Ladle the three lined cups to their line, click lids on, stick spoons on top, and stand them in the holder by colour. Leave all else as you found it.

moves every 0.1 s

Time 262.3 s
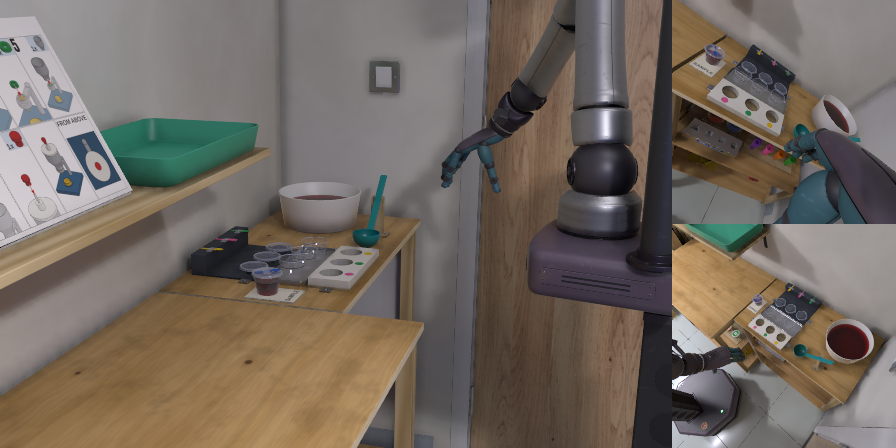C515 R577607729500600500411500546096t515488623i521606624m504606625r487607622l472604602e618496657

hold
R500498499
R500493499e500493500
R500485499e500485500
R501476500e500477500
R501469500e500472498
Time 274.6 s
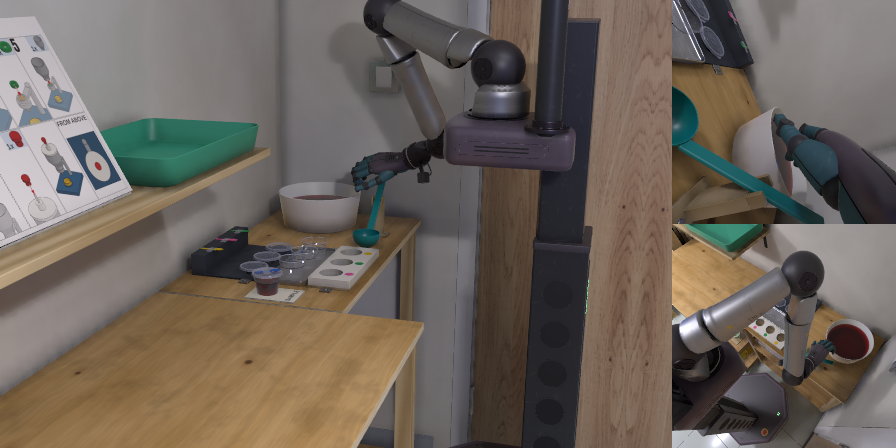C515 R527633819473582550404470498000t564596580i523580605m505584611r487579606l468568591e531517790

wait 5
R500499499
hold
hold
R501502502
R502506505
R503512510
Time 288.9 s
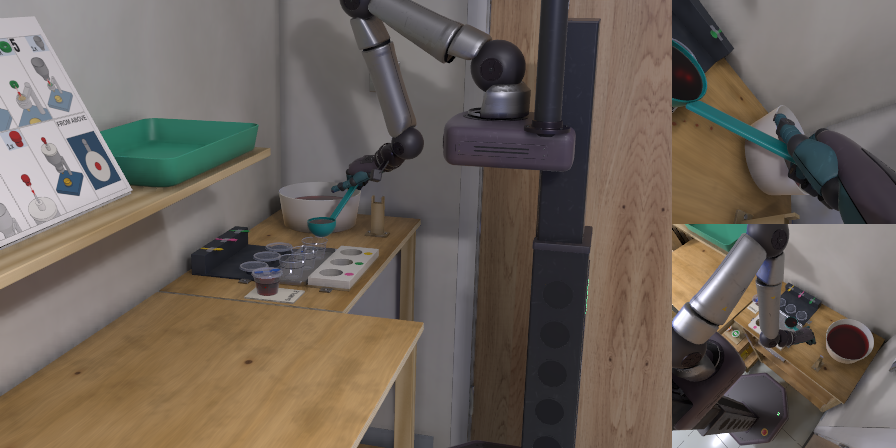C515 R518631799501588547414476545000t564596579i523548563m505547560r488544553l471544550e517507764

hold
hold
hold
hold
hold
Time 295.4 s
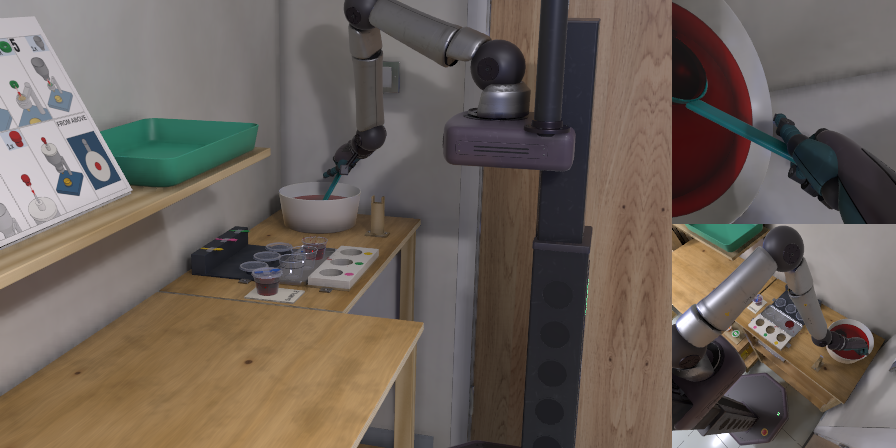C515 R515630855528576559422482560000t564596579i522548563m505547560r488544553l471544550e519514774

hold
hold
R500498500
R500497500
R500494500
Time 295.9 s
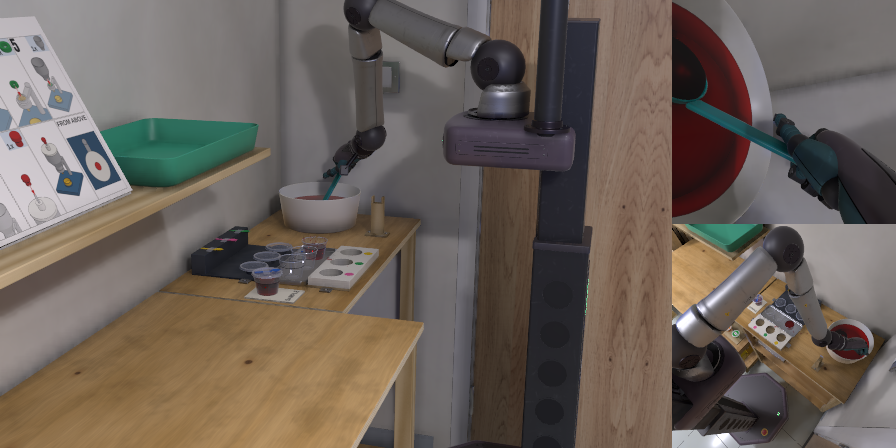C515 R514630855528576559422482560000t564596579i522548563m505547560r488544553l471544550e519514774

R501492499501501500500
R501490499
R501490499500501501500
R502493501499500503500
R504497502497500505500
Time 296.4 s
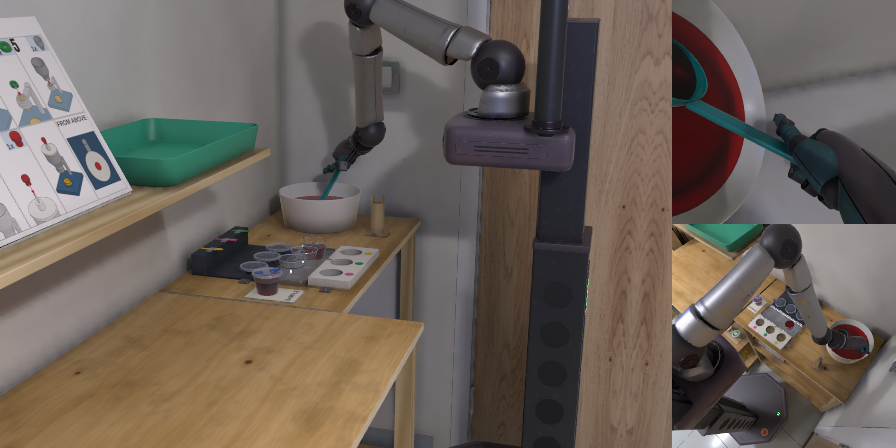C515 R514627855528576559423481561000t564596579i522548563m505547560r488544553l471544550e520511773

R506504503495500508500
R507510504493500511500
R508514504492500513500
R508513504492500513500
R507505503493500511500
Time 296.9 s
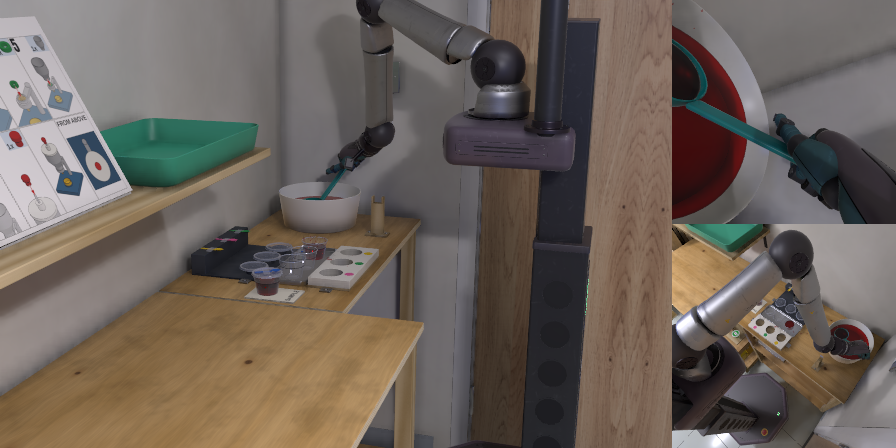C515 R516631856517583552426476562000t564596579i522548563m505547560r488544553l471544550e528511783

R505495502494500509500
R503481501
R502471500e518473500
R501466500499500502500
R501467499
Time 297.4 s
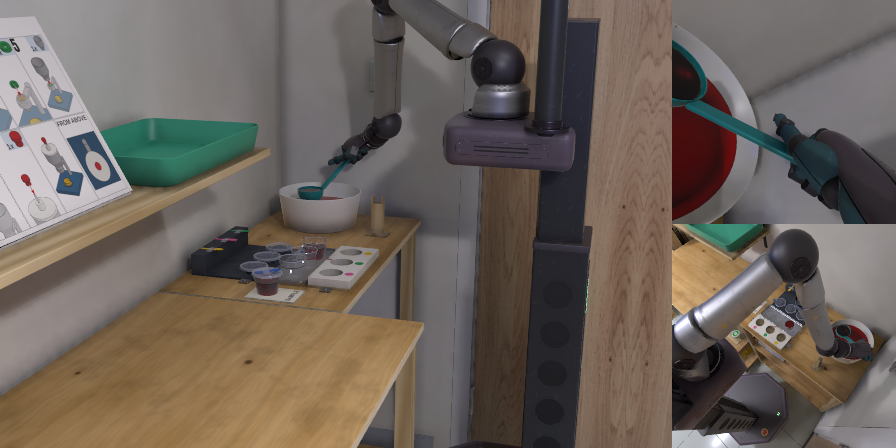C515 R517625857511587548428473564000t564596579i522548563m505547560r488544553l471544550e535503786

R501473499
R501481499
R501488499
R500494499
R500497496
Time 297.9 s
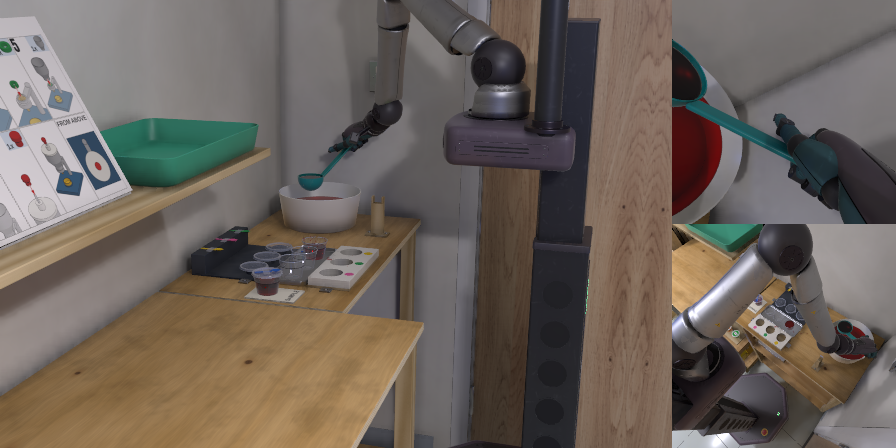C515 R517618857510587548428473564000t564596579i522548563m505547560r488544553l471544550e538497784

R500499492
R501499485499498501500
R501499477499497501500
R501499468500496501500
R501499460500495500500
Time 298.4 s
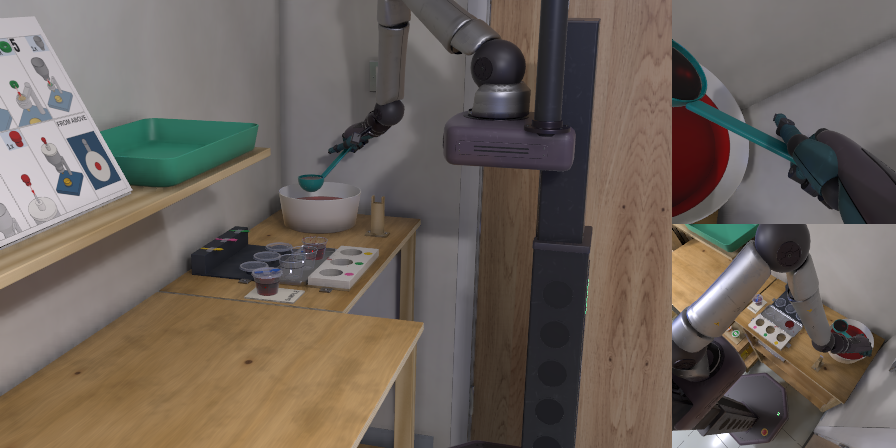C515 R517617851509587548426473562000t564596579i522548563m505547560r488544553l471544550e537495782

R500500453500494500500
R500502447500494500500
R499504444499494500500
R498505443499494500500
R497507442499494501500
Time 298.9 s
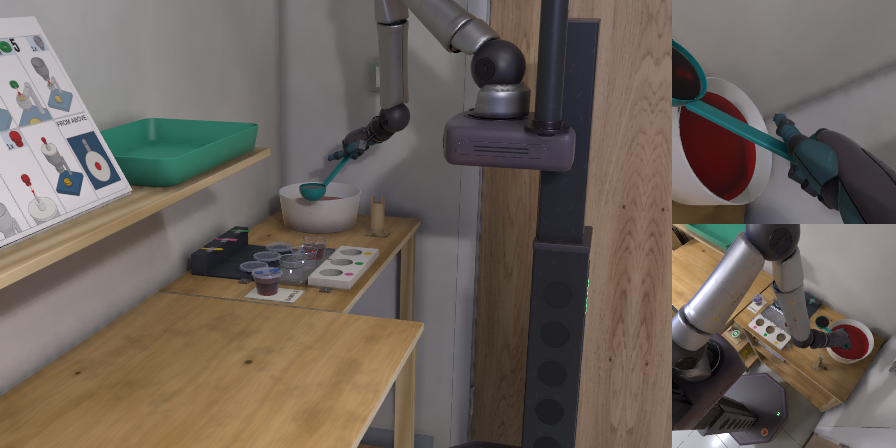C515 R517618831505587549421474556000t564596579i522548563m505547560r488544553l471544550e534493776

R496509442500494501500
R496511441500494501500
R495512441500494500500
R495513441499494500500
R495513442499494500500
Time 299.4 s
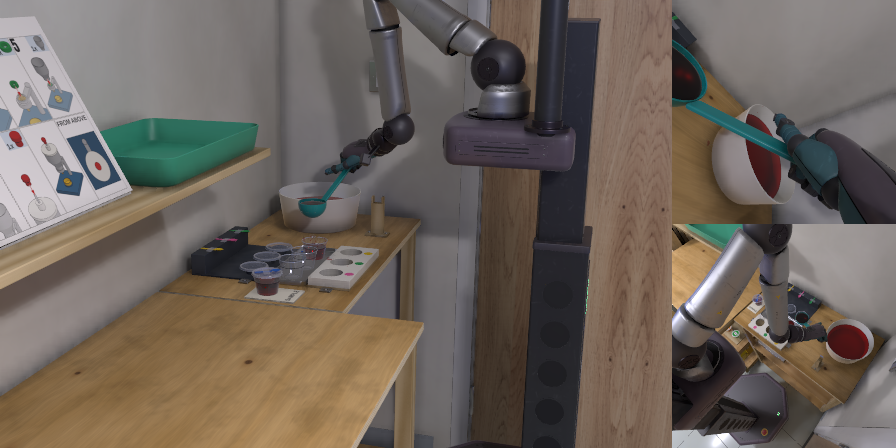C515 R514623808501587549417473549000t564596579i522548563m505547560r488544553l471544550e525497769

R496513445499495500500
R496512448500495500500e479519482
R497512454
R498511460500497501500
R499510468
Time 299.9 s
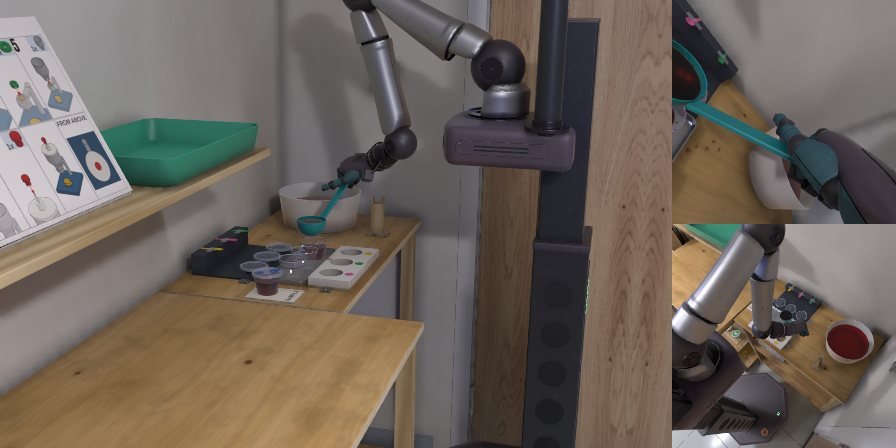C515 R512627789498587549414473544000t564596579i522548563m505547560r488544553l471544550e517505761

R500509476
R500506484499499500500
R501504490
R501502494
hold
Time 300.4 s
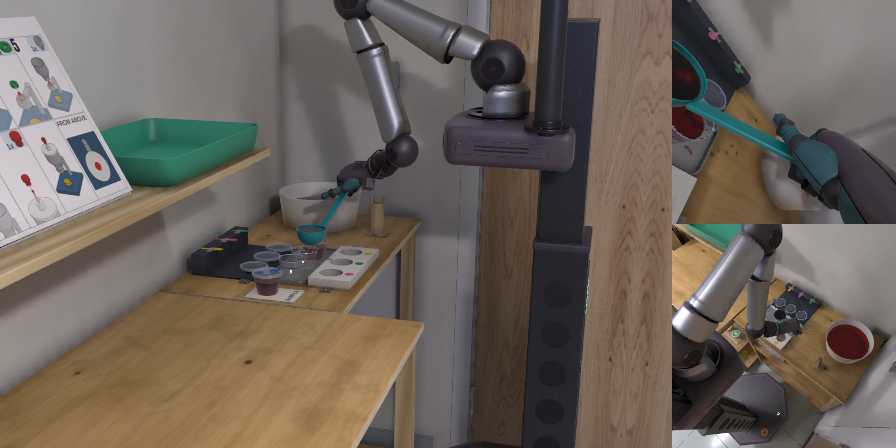C515 R512631781498587549414474543000t564596579i522548563m505547560r488544553l471544550e514509758

R501500499
hold
hold
hold
hold
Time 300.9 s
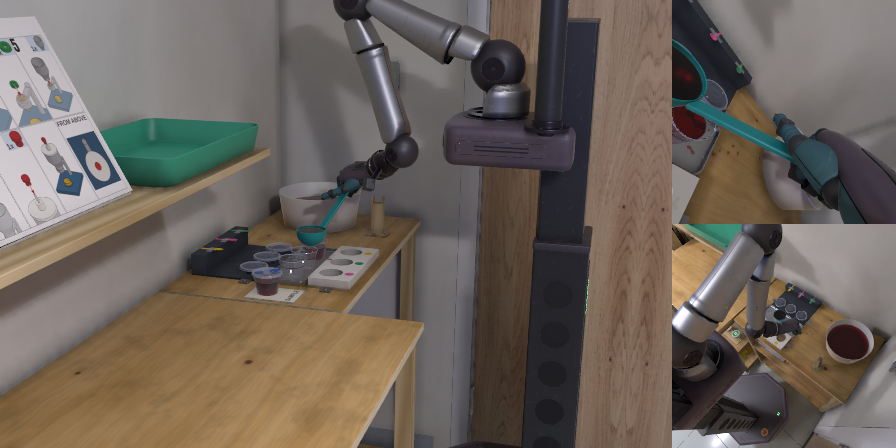C515 R512631780498587549414474543000t564596579i522548563m505547560r488544553l471544550e513509758

R501499501
hold
hold
hold
hold
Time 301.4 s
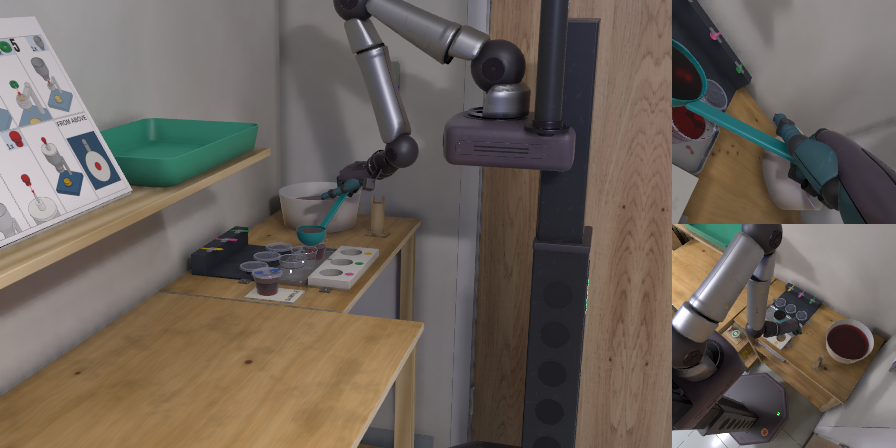C515 R512631781498587549414474543000t564596579i522548563m505547560r488544553l471544550e514509758

R501497500501500500500
R500495499502500498500
R499490497504500496500
R498485496507500493500
R496480494510500491500
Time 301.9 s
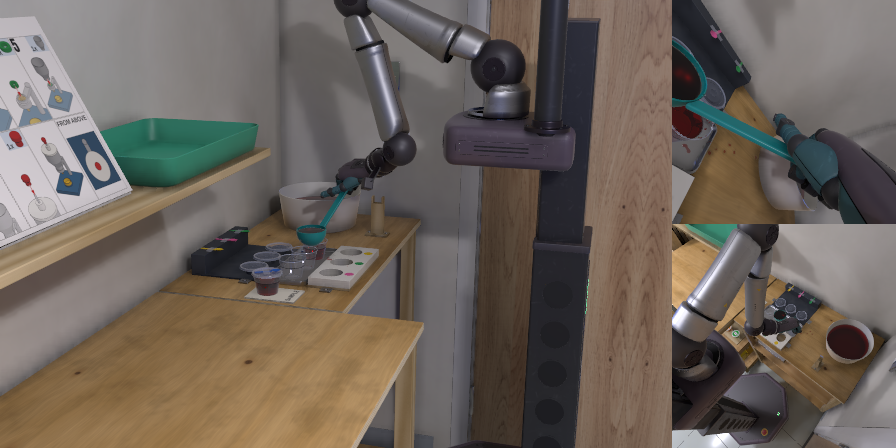C515 R512628780501585553413475542000t564596579i522548563m505547560r488544553l471544550e514506755

R495477492512500489500
R492475490513500488500
R491475489514500487500
R490475488515500486500
R490476487515500486500
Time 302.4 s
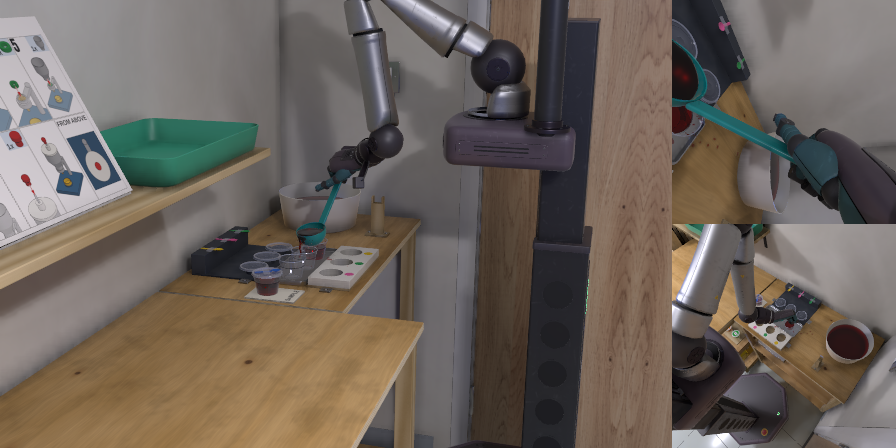C515 R509619777514572567409483538000t564596579i522548563m505547560r488544553l471544550e515497741

R489476486515500486500
R488477485515500486500
R487478484515500486500
R487480484514500487500
R487482485513500488500
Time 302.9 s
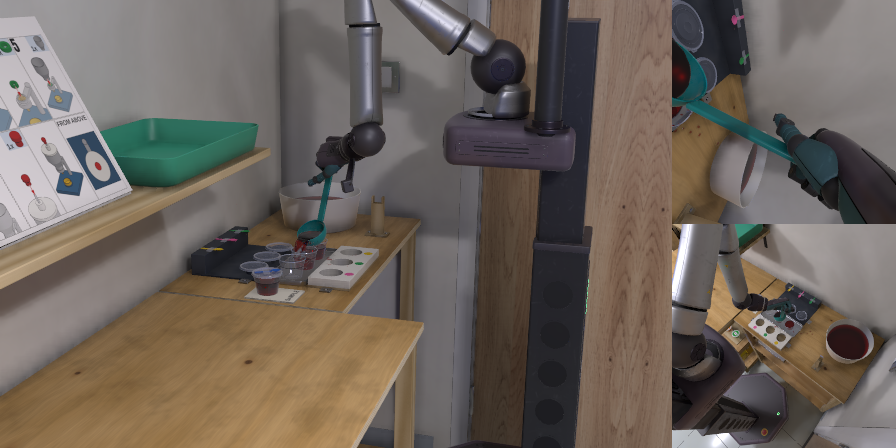C515 R504609772526553581407493535000t564596579i522548563m505547560r488544553l471544550e517493729

R489486486512500489500
R492490490509501492500
R495494493506500494500
R497496497
R500498500501500499500
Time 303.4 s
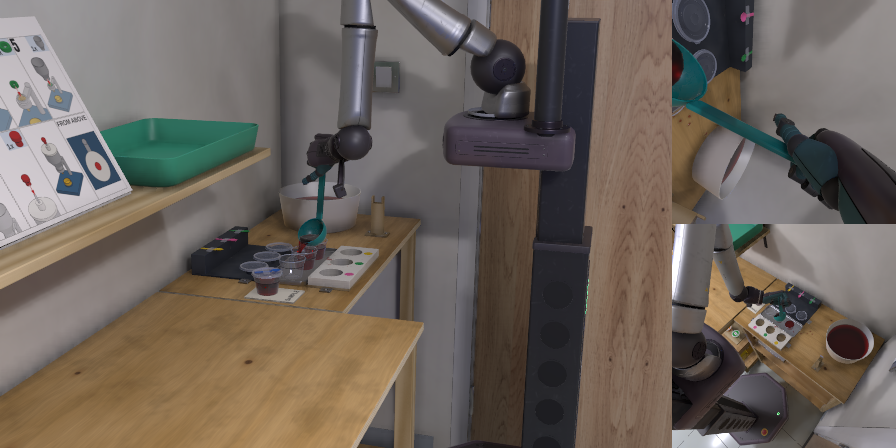C515 R501605768532540586406499535000t564596579i522548563m505547560r488544553l471544550e517494724

R503500503498500502500
R506503506496500504500
R510507511492500508500e502497515
R514512515488500511500
R517516520484500515500
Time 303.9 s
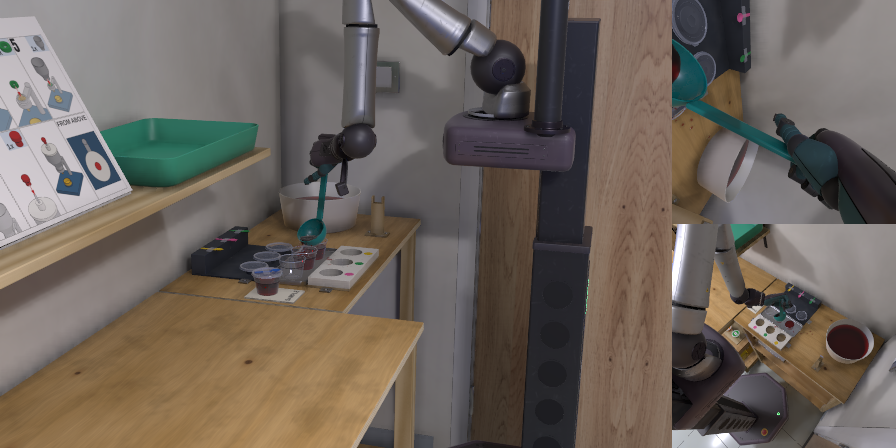C515 R502607770529547584406496535000t564596579i522548563m505547560r488544553l471544550e517493727

R519518525482500517500
R519518531481500517500
R518517537481501516500
R516512544484502514500
R515506551488503511500
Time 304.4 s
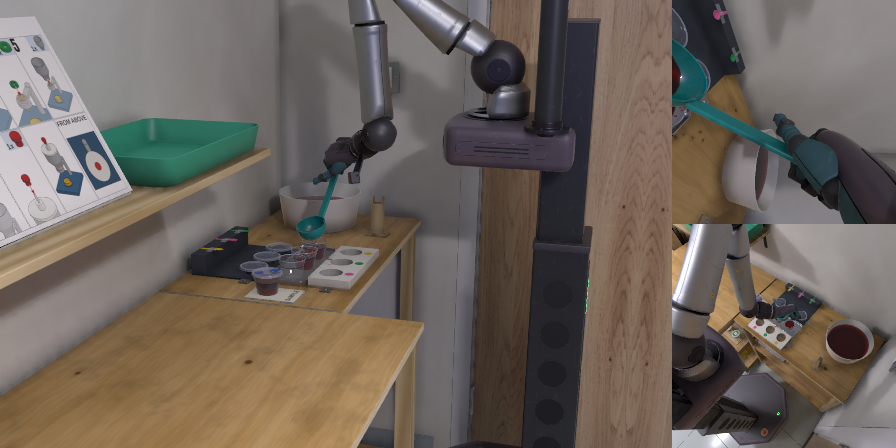C515 R508615782517570569409484538000t564596579i522548563m505547560r488544553l471544550e518493741

R512498558492504507500
R511491563496505504500
R509487566498506502500e524486536
R508485567499506501500e525486532
R507485567500506500500e523488529
